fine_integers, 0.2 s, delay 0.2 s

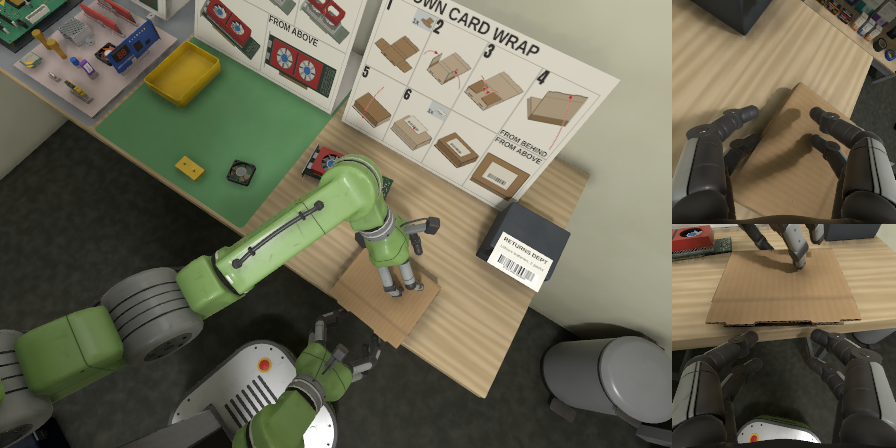R 384 7 3, 78 14 -61, 18 -98 0, 58, tips 18 -36 147, 18 38 148, -18 36 147, -18 -36 147. L 535 24 50, 20 -50 -84, -72 -66 23, 56, tips 18 36 147, 18 -36 147, -18 -36 147, -18 40 147. Base. Camera 318 0 717, 24 25 -94, 76 -65 2
38415,658,324,-27408,-2455,-13454,5814,1838,-3598,14661,1842,3816,14760,-1842,3592,14666,-1842,-3570,14681,53512,2369,4957,24838,-9996,5350,5609,1842,3599,14678,1842,-3610,14678,-1842,-3635,14681,-1842,4009,14671,0,0,0

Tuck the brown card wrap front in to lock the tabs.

38224,609,4786,-27047,-2448,-14144,5662,1834,-3598,14666,1842,3616,14661,-1842,3560,14734,-1842,-3538,14677,53327,2207,3981,24951,-9914,5372,5668,1842,3638,14679,1842,-3641,14682,-1842,-2546,14484,-1842,2491,14576,-1,1,0
